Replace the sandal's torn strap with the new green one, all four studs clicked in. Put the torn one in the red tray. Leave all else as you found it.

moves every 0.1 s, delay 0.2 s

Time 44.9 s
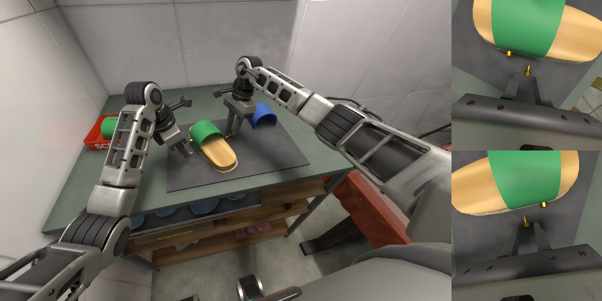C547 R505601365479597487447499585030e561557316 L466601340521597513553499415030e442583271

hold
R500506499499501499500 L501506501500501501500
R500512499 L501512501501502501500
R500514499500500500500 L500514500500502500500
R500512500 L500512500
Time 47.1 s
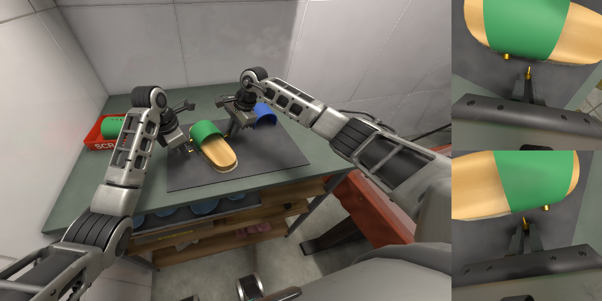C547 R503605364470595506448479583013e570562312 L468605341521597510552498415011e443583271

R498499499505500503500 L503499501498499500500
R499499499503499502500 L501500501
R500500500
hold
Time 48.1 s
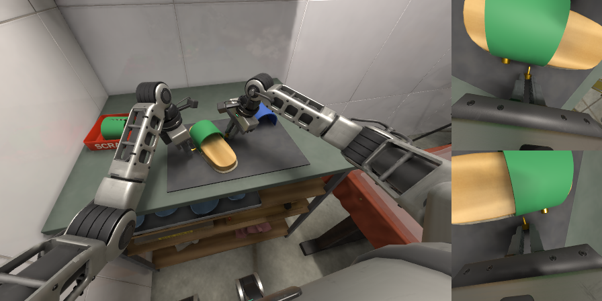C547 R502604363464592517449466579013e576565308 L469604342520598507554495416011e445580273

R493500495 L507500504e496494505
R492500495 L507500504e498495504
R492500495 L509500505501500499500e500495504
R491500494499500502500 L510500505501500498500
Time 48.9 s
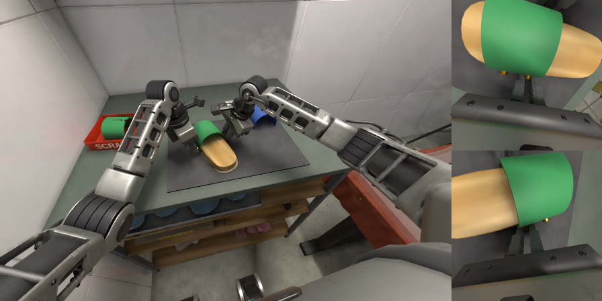C547 R499604361465592518453466581013e574567308 L474604344520598506552495415011e444577276

hold
hold
hold
R479499488497497506500 L520499507504502494500
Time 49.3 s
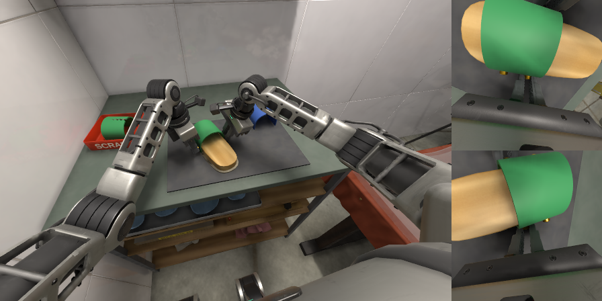C547 R499604361466592518453467582013e574567308 L474604344520598506553495415011e445576276

R478499487 L522499507
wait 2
R483499490498497505500 L516500505503501495500
R489500494498497504500 L510500503503501496500
R495500497499497503500 L505500501502501498500
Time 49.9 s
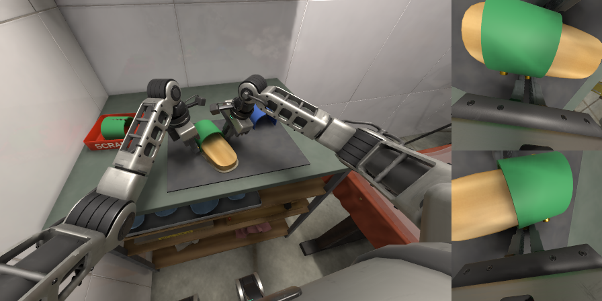C547 R499604361466592518453467582013e574567308 L474604345520598506553495415011e445576277

R500500499500498501513 L500500500500501499515
R501500500 L499500499500501500500
hold
hold
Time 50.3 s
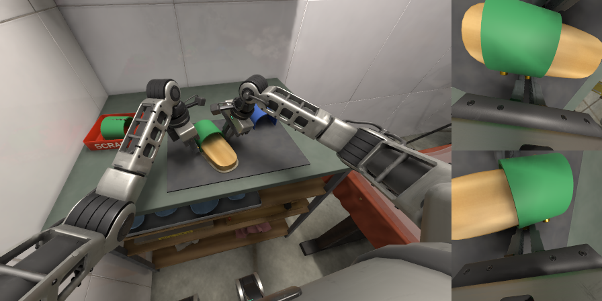C547 R499604360465592518451466581026e574566308 L474604344520598506552495415013e445576276

R501499501500500500500 L499499500
R505494503 L495495498503499499500
R510487506499499501503 L490490496506498497500
R510479506495498503500 L488483494509499496500
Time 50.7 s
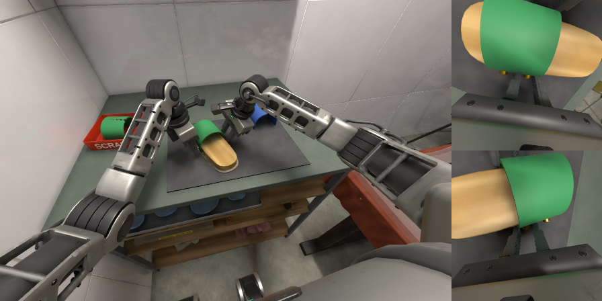C547 R499604361465592518451466580026e575566308 L474604344520598507552495415026e444577276

R509475504492497506500 L489476495512500495504
R506473502489496508500 L491472497514500495500
R505473501488495508529 L494471499514501495531
R503473500488495508500 L495471500514501495500e491505493
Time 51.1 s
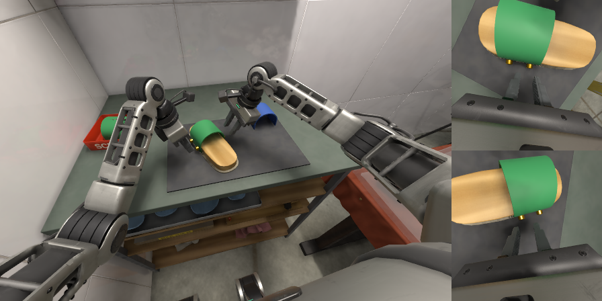C547 R503596363460591511451469581029e576563309 L469597342525595520553503415026e440582272

R504474500489496508512 L496473499513501495513
R503479500491496507500 L496479499510501496500
R502487500494497505500 L498486500507501497500
R500494501497499502500 L499493500
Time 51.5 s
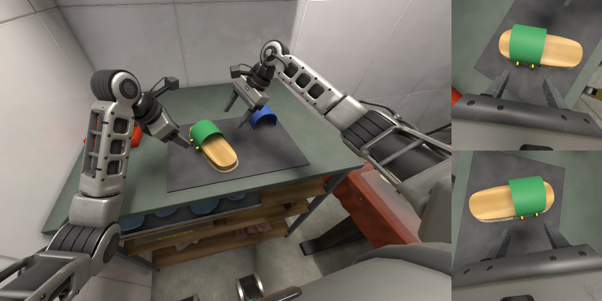C547 R505584363449586492448477583070e574558312 L467584342532586538553517417070e437585268

R500498500
hold
hold
hold
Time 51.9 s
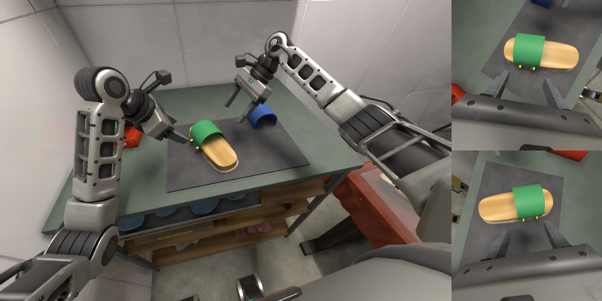C547 R505581363446583486447479582070e573556313 L466580341535583543553521418070e436586267

hold
R500501501
hold
hold
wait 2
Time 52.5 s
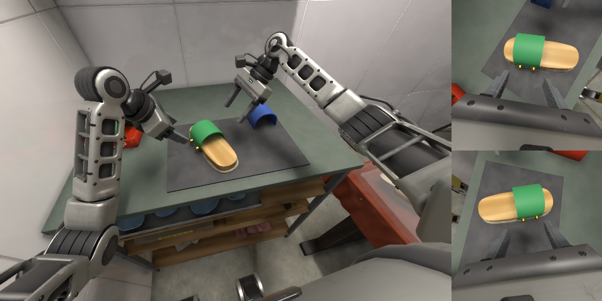C547 R505581363446583486447479582070e573556313 L466580341535583543553521418070e436586267

hold
hold
hold
hold
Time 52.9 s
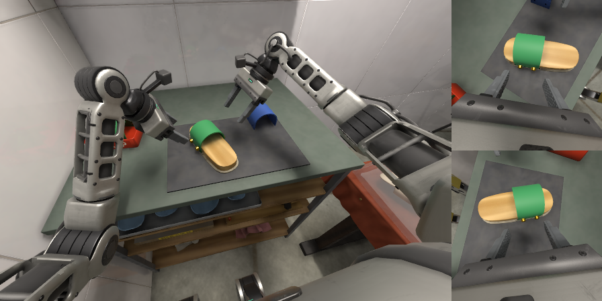C547 R505581363446583486447479582070e573556313 L466580341535583543553521418070e436586267

hold
hold
hold
hold
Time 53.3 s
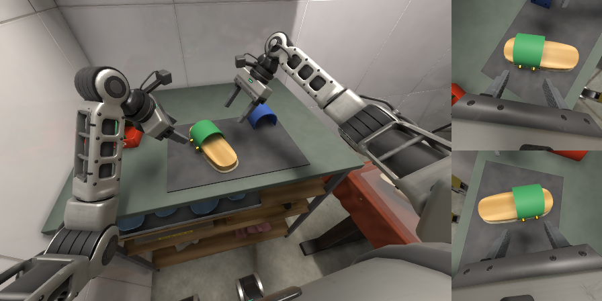C547 R505581363446583486447479582070e573556313 L466580341535583543553521418070e436586267

done
